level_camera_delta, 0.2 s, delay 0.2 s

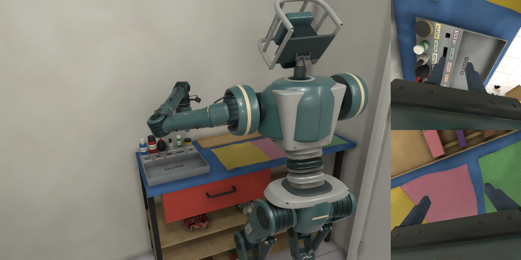R 455 582 1475, 0 100 0, 97 0 22, 110. L -81 498 1275, 1 100 0, 32 -1 -95, 41. Base. Camera 685, -2 37 93, 100 6 0

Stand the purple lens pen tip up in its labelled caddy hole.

R500500500500500500500 L517500521500506501500 B502496529
